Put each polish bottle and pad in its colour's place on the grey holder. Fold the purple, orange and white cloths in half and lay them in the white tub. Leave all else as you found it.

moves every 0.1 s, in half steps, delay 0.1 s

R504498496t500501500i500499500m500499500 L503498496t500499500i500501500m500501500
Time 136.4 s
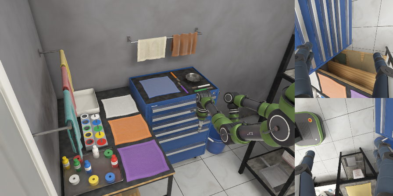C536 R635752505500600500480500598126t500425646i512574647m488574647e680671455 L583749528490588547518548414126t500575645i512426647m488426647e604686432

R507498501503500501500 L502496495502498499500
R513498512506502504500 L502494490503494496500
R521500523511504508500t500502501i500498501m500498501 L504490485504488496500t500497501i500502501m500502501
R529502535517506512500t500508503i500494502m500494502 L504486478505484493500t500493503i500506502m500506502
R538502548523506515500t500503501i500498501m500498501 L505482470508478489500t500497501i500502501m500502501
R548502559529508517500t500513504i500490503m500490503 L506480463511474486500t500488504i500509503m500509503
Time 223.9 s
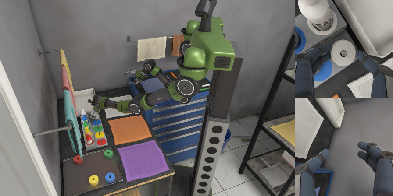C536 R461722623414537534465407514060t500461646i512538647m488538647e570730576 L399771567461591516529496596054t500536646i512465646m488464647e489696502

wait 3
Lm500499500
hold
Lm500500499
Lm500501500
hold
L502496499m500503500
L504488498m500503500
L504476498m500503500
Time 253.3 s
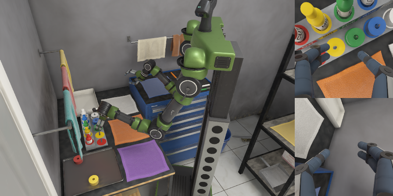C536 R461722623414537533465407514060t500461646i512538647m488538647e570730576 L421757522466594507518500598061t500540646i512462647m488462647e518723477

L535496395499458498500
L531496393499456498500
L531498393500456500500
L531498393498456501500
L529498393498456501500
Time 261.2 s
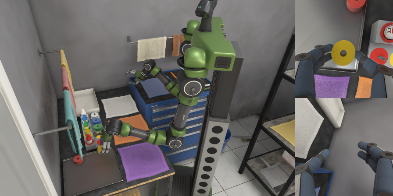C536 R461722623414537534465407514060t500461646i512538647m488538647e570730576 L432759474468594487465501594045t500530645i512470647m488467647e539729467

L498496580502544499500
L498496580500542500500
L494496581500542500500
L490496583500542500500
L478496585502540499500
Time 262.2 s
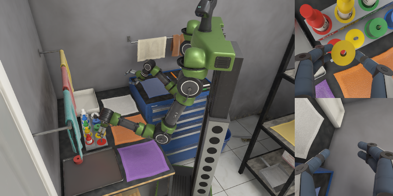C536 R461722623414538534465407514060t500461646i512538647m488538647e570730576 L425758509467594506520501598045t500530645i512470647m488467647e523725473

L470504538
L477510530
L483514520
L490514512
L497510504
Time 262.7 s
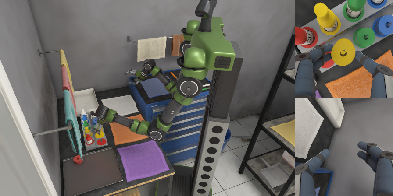C536 R461722623414537534465407514060t500461646i512538647m488538647e570730576 L418760518466594508523500597045t500530645i512470647m488467647e516722476

hold
L502502499500502500500
hold
L502498499
hold
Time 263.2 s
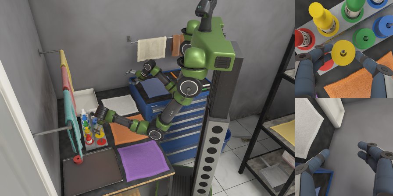C536 R461722623414537534465407514060t500461646i512538647m488538647e570730576 L417761518466594508524500597045t500530645i512470647m488467647e515722476

L502500499
L504504498
L504512500
L504518500
L504524500
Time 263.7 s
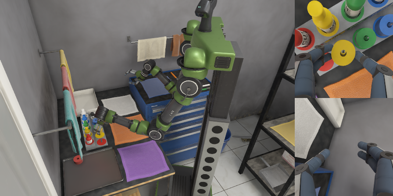C536 R461722623414537534465407514060t500461646i512538647m488538647e570730576 L418763518466594508524500597045t500530645i512470647m488467647e515722476

L502528499
L502530499
L502528499
L502524499
L502518499
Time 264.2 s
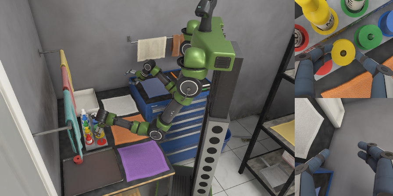C536 R461722623414537534465407514060t500461646i512538647m488538647e570730576 L418769518467594508524500597045t500530645i512470647m488467647e516722476

L502512499
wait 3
Lt500499500i500501500
Lt500499500
Lt500501500i500499500m500499500
Lt500503500i500498500m500497500
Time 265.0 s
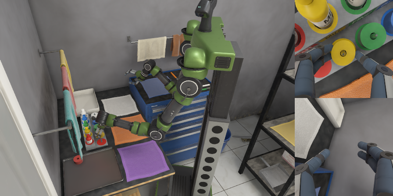C536 R461722623414537534465407514060t500461646i512538647m488538647e570730576 L418771518466594508524500597045t500530645i512470647m488467647e516722476

Lt500504500i500496500m500496500
Lt500505500i500495500m500495500
Lt500505500i500495500m500497500
Lt500504500m500499500
hold
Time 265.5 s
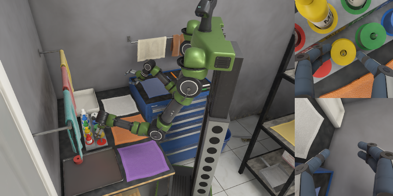C536 R461722623414537534465407514060t500461646i512538647m488538647e570730576 L418771518466594508524500597054t500536645i512465647m488463647e516722476

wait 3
L502490499
L502480499501500497500
L504462498
L506450495t500501500
L515444481500496500500
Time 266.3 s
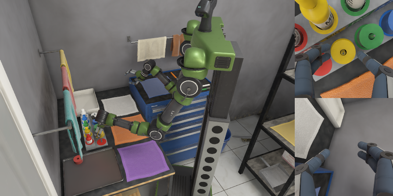C536 R461722623414537534465407514060t500461646i512538647m488538647e570730576 L418768518467594508524500597058t500538645i512463647m488463647e516722476

L528446466500494500500i500499500m500499500
L543460443499490498500t500501500
L553472424501488497500t500501500i500498500
L555486414500482496500m500499500
L550492412503474496500
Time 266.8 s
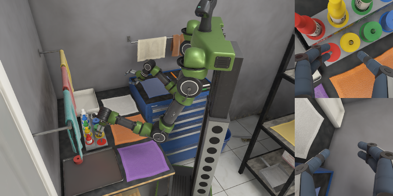C536 R461722623414537534465407514060t500461646i512538647m488538647e570730576 L424759510468594507520500598059t500539645i512463647m488462647e521725473

L536498419503466496500
L524502427503462496500
L516504434503458496500
L512504436503458496500
L512504436503456496500
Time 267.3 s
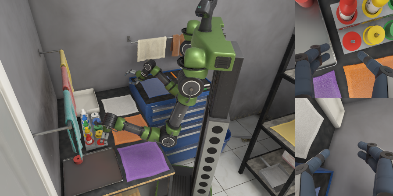C536 R461722623414537534465407514060t500461646i512538647m488538647e570730576 L431758493469595502497497600060t500539645i512462647m488462647e532728469

L512504436503458496500
L512504436502458499500
L512504436502458499500
L511506436502458499500
L504506442503456496500
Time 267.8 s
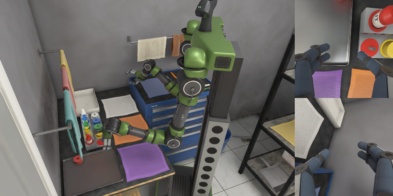C536 R461722623414537534465407514060t500461646i512538647m488538647e570730576 L433759480472596495466495594060t500539645i512462647m488462647e538729467

L491508451504456498500
L478510462502458499500
L468512471503458501500
L465512475503458501500
L463512476503456501500
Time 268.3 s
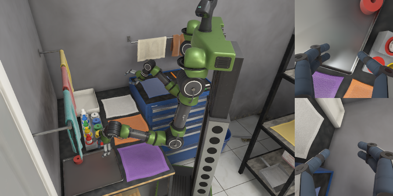C536 R461722623414537534465407514060t500461646i512538647m488538647e570730576 L431761469476596489439494579060t500539645i512462647m488462647e539729466

L461512477501458502500
L461514477501458502500
L461514477503458501500
L461512477503458501500
L458512479503458501500
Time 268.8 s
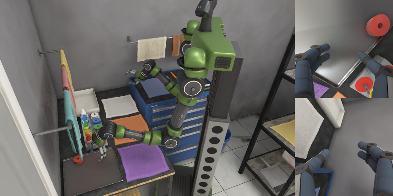C536 R461722623414537534465407514060t500461646i512538647m488538647e570730576 L422765464480597484417493556060t500539645i512462647m488462647e533728466

L444510486501460502500
L429510493500464500500
L424508500500470500500
L430506504500476500500
L444504504498482501500
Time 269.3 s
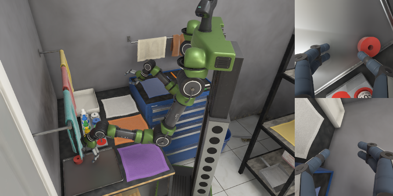C536 R461722623414537534465407514060t500461646i512538647m488538647e570730576 L410767462486597480405493530060t500539645i512462647m488462647e520724467

L459502503499486503500
L478500500
L491500500
hold
L501498502500500500500
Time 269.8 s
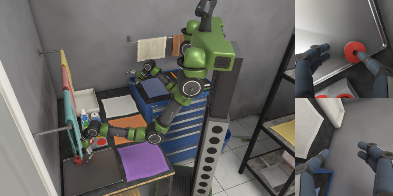C536 R461722623414537534465407514060t500461646i512538647m488538647e570730576 L401768462487597479403492521060t500539645i512462647m488462647e512721468

L503498501
hold
L498498501
L490500503
L479500504
L474500506
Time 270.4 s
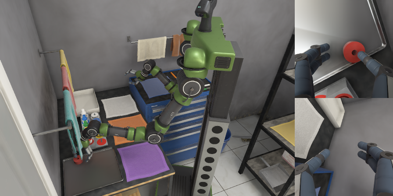C536 R461722623414537534465407514060t500461646i512538647m488538647e570730576 L400768462488597479403492521060t500539645i512462647m488462647e511720468

L472500507
L472502507
L479510504
L487516502
L498520501
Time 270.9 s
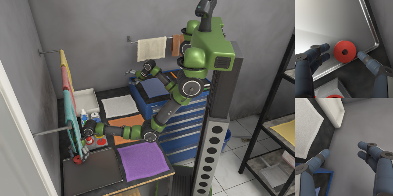C536 R461722623414537534465407514060t500461646i512538647m488538647e570730576 L394769464488597479403492521060t500539645i512462647m488462647e505717469

L500516500
L502512499
L502506499
hold
hold
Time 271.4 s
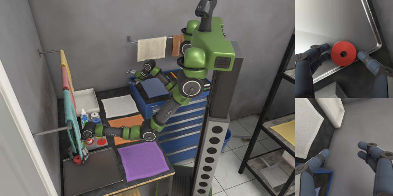C536 R461722623414537534465407514060t500461646i512538647m488538647e570730576 L394773464488597479403492521060t500539645i512462647m488462647e504717469

Lt500495500i500505500m500505500
hold
Lt500495500i500505500
Lt500496500i500505500m500505500
Lt500498500i500502500m500502500
Lt500494499i500505499m500505499
Lt500490498i500507498m500507499
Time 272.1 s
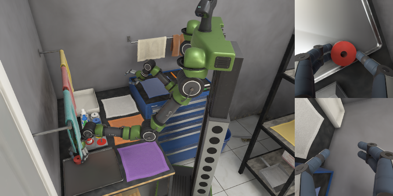C536 R461722623414537534465407514060t500461646i512538647m488538647e570730576 L394773464488597479403492521050t500533645i512467647m488467647e504717469

Lt500489497i500509498m500508498
Lt500489498i500509499m500509499
Li500509499
hold
Lt500493499m500507499
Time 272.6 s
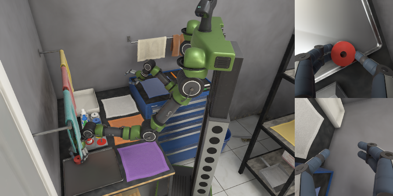C536 R461722623414537534465407514060t500461646i512538647m488538647e570730576 L394773464488597479403492521044t500530645i512469647m488469646e505717469

Lt500495499i500505499m500505499
Lt500498500i500503500m500503500
Lt500499500i500501500m500501500
L508492498t500500501
L516486496i500500499m500499500
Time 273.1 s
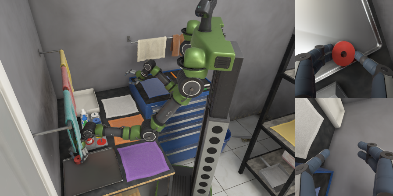C536 R461722623414537534465407514060t500461646i512538647m488538647e570730576 L394773464488597479403492521043t500530645i512470647m488470646e505717469

L531480495498504501500t500501500
L546476497498510501500t500498500i500502500m500501500
L563476500500518500500t500499500i500502500
L576478504500526500500
L584480507500534500500i500501500
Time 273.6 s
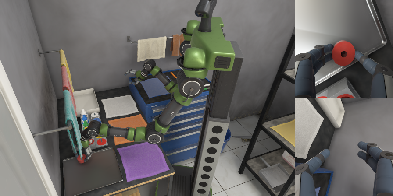C536 R461722623414537534465407514060t500461646i512538647m488538647e570730576 L402769463486597479404492527044t500531646i512470646m488470646e512721468

L583480510500540500500
L571480511500542500500
L555480515499542498500
L542482517501542497500
L537482520501542497500
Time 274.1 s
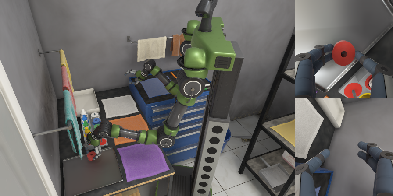C536 R461722623414537534465407514060t500461646i512538647m488538647e570730576 L417765466480597483416492554044t500531646i512470647m488470646e527727467

L538484517502544499500
L538484517500544500500
L538484517500542500500
L539482519500542500500
L536482518502542499500
